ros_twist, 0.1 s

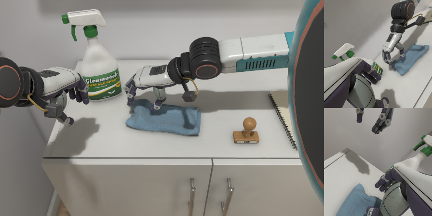R 600 -179 52, 24 16 -96, 79 54 28, 45, tips 15 17 122, 21 77 123, 4 78 123, -13 78 120, -28 79 107. L 601 -7 157, 6 -13 -99, -43 89 -14, 42, tips 15 -19 122, 21 -76 123, 4 -77 123, -12 -77 119, -27 -79 107. Camera 161 149 589, 52 -47 -71, -69 -72 -3

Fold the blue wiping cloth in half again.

right_twist: {linear: {x: 0.022, y: 0.015, z: 0.027}, angular: {x: -0.39, y: 0.58, z: 0.02}}
right_gripper: {position: 0.045}
right_thumb: {thumb_x: 0.000, thumb_y: 0.000, thumb_z: 0.000}
right_index: {index_x: 0.000, index_y: 0.000, index_z: 0.000}
right_middle: {middle_x: 0.000, middle_y: 0.000, middle_z: 0.000}
right_ring: {ring_x: 0.000, ring_y: 0.000, ring_z: 0.000}
right_little: {little_x: 0.000, little_y: 0.000, little_z: 0.000}
left_twist: {linear: {x: 0.000, y: 0.000, z: 0.000}, angular: {x: 0.00, y: 0.00, z: 0.00}}
left_gripper: {position: 0.043}
left_thumb: {thumb_x: 0.000, thumb_y: 0.000, thumb_z: 0.000}
left_index: {index_x: 0.000, index_y: 0.000, index_z: 0.000}
left_middle: {middle_x: 0.000, middle_y: 0.000, middle_z: 0.000}
left_ring: {ring_x: 0.000, ring_y: 0.000, ring_z: 0.000}
left_little: {little_x: 0.000, little_y: 0.000, little_z: 0.000}
